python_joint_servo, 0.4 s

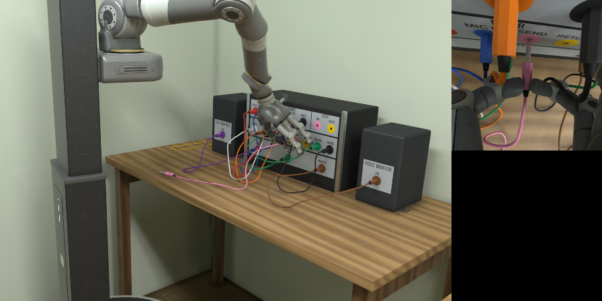R joints 62 78 54 117 -143 47 140, 620 -97 150, 47 0 -88, 23 -96 12, 7, tips 0 -16 158, 30 94 176, 0 14 162, -30 93 177. Torso joints 990. Camera -419 -1528 599, 47 84 -27, 88 -48 3
arm.servo_j([1.074, 1.359, 0.946, 2.037, -2.492, 0.824, 2.449])
arm.gripper.move(0.007)
arm.move_thumb(0.000, -0.016, 0.158)
arm.move_index(0.030, 0.094, 0.176)
arm.move_middle(0.000, 0.014, 0.162)
arm.move_ring(-0.030, 0.093, 0.177)
torso.move(0.990)

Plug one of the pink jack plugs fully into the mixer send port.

arm.servo_j([1.062, 1.362, 0.948, 2.019, -2.477, 0.819, 2.439])
arm.gripper.move(0.000)
arm.move_thumb(0.000, -0.006, 0.152)
arm.move_middle(0.000, -0.005, 0.151)
arm.move_ring(-0.030, 0.094, 0.176)
